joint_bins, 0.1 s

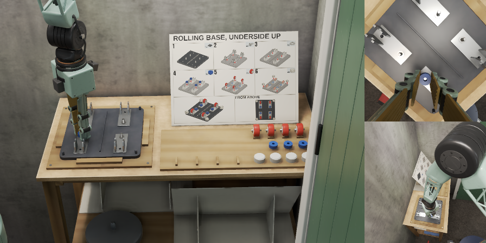R joints 23 40 128 -1 12 32, 576 -230 55, 0 0 -100, -80 -60 0, 24. Torso joints 145. Base. Camera -916 -569 1145, 81 1 -58, 0 -100 -2

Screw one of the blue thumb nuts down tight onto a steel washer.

128 128 128 126 128 161 21 128 128 128 128
